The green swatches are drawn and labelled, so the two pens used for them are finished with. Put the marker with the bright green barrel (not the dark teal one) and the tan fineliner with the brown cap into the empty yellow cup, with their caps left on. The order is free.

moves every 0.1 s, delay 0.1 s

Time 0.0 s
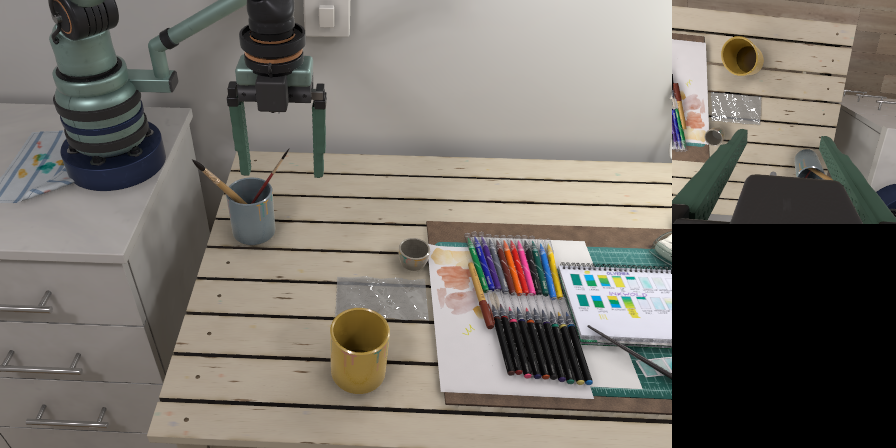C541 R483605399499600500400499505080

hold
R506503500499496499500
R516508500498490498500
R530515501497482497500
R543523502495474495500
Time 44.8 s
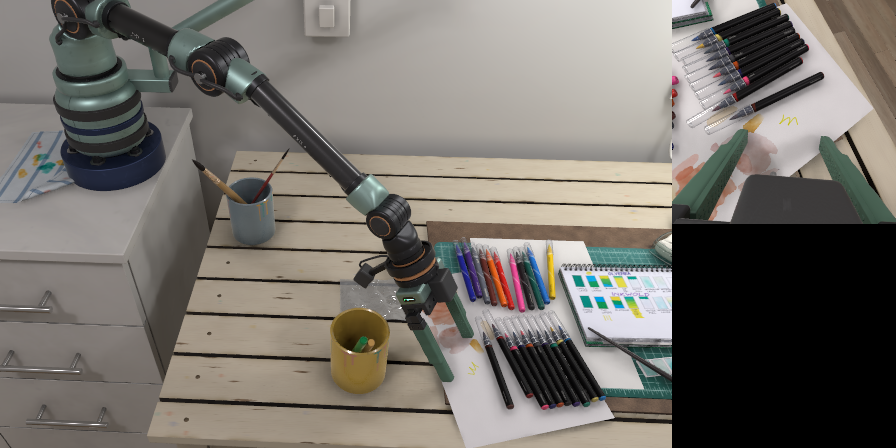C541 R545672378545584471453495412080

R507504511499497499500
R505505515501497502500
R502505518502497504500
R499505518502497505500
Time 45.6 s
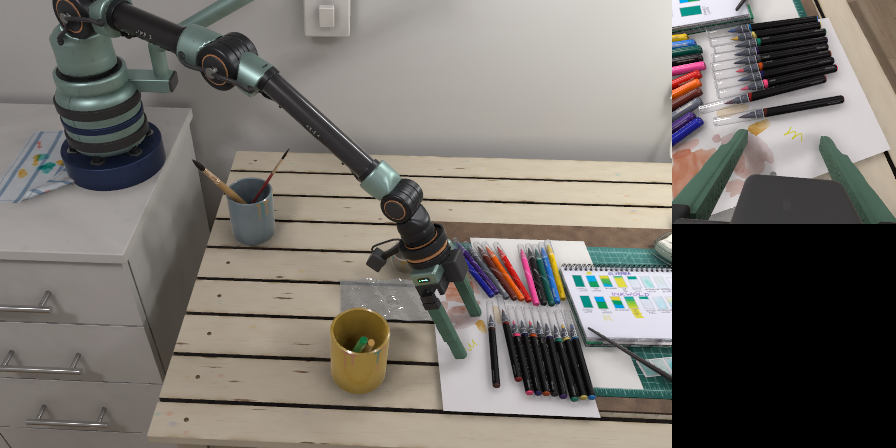C541 R549672388545586475458495409080

hold
hold
hold
hold
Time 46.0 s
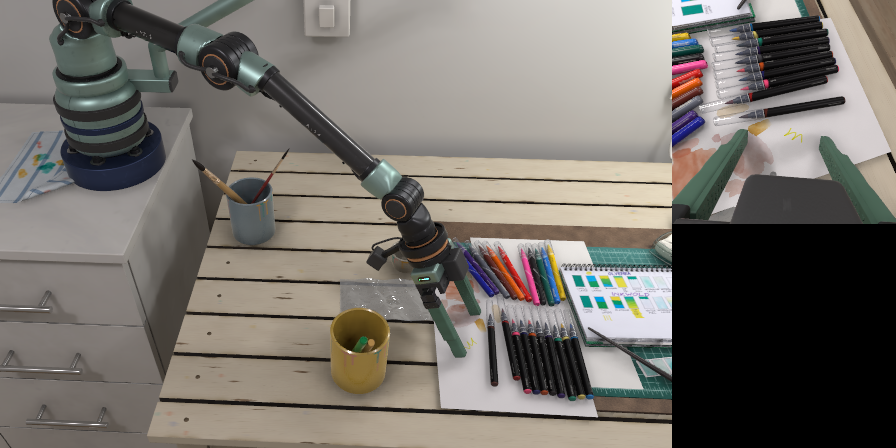C541 R550672388545586475458495409080

hold
hold
hold
R496499501
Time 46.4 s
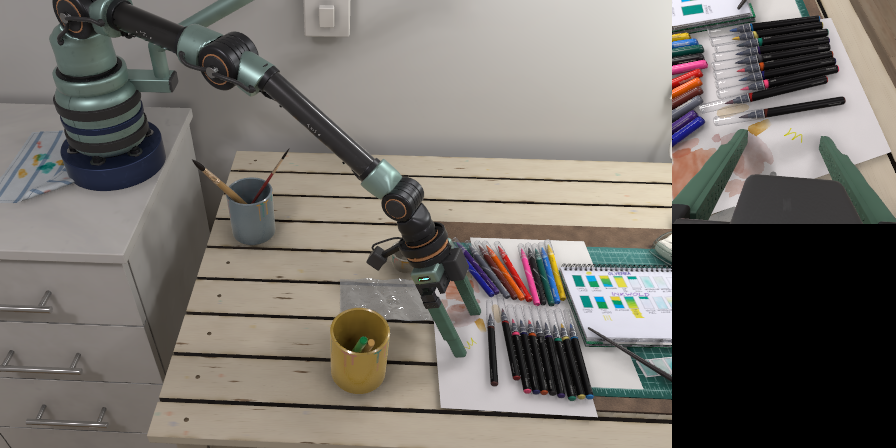C541 R550672388545586475458495409080

R494492502
R493482502500499501500
R489474503501500502500
R479465507503501505500
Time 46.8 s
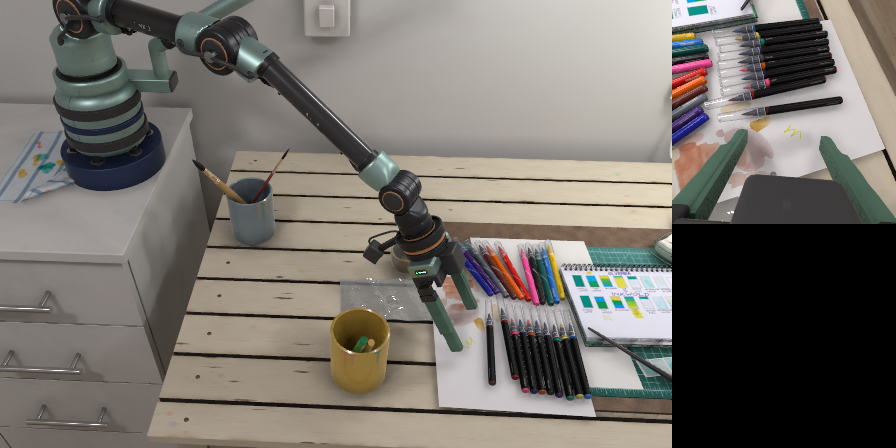C541 R548669389544587476459495409080

R468456512505502508500
R458449517506502510500
R452445519508502512500
R451446520508503513500
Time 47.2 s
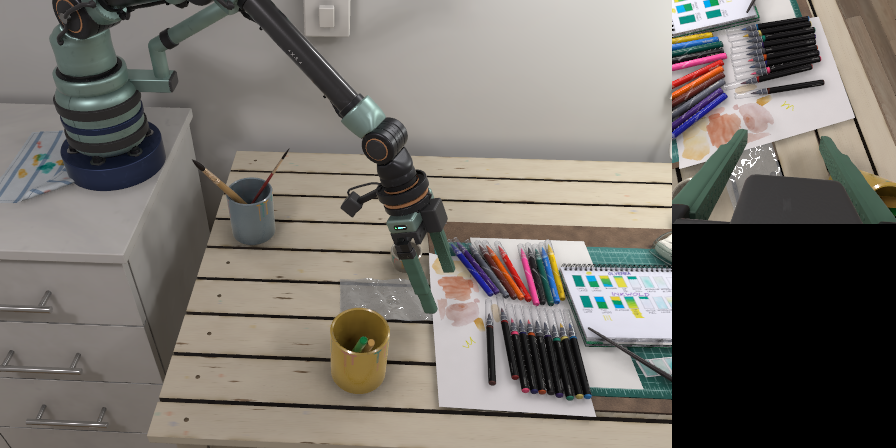C541 R535650394535592480458496410080

R454450520508503513500
R464463516506502510500
R475474511505501507500
R486486505503501505500
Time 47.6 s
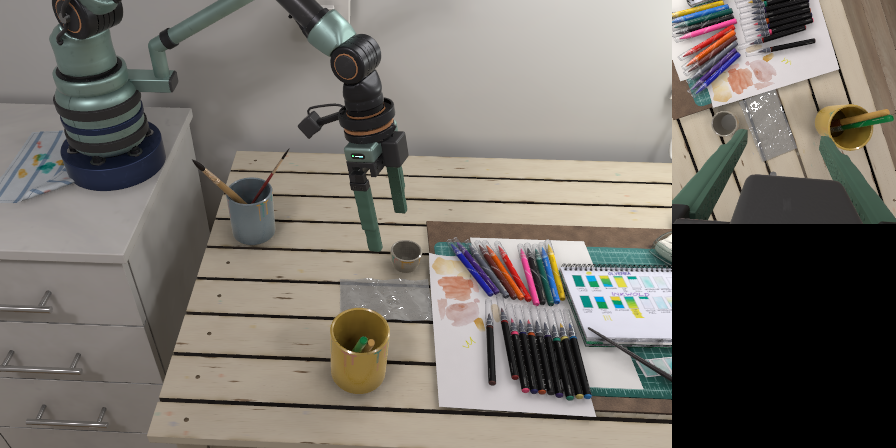C541 R516630402519598489455498411080

hold
hold
hold
hold
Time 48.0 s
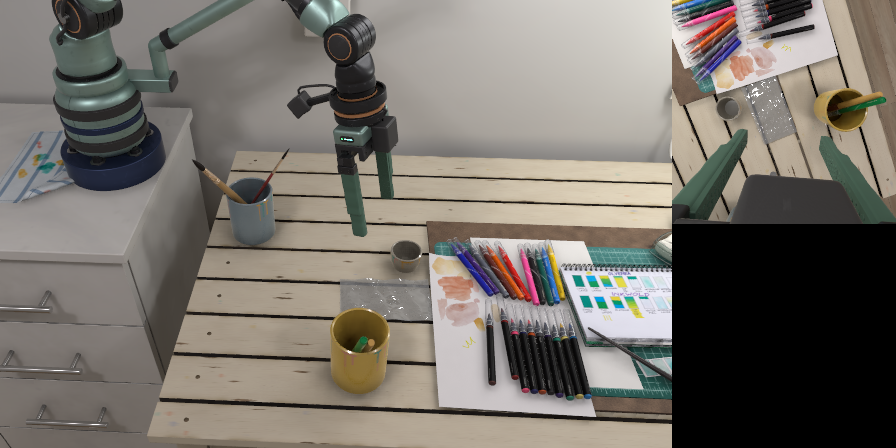C541 R513626403515598491454499411080

hold
hold
hold
hold
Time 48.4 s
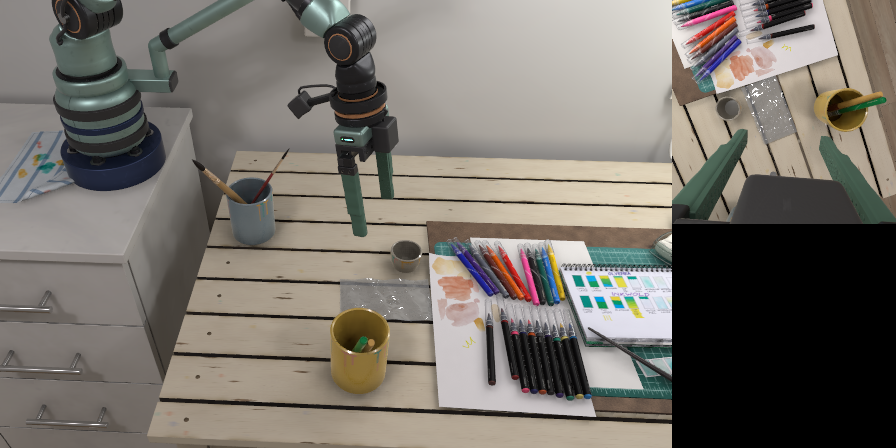C541 R513626403515599491454499411080

hold
hold
hold
hold
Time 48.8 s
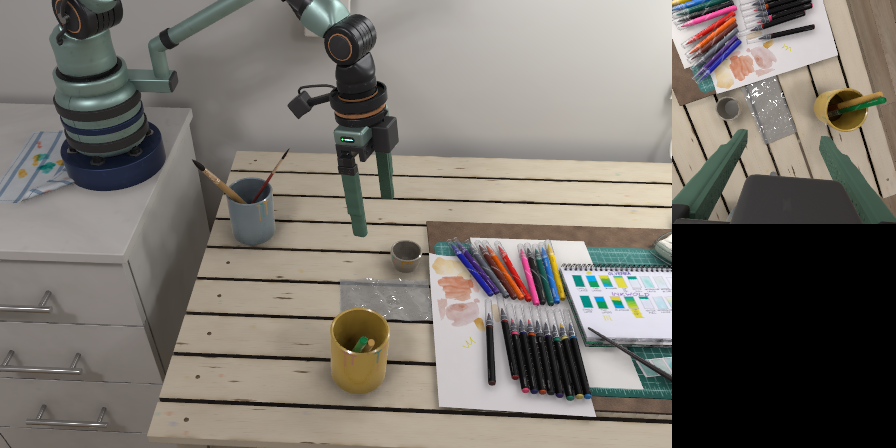C541 R513626403515599491454499411080

hold
hold
hold
hold
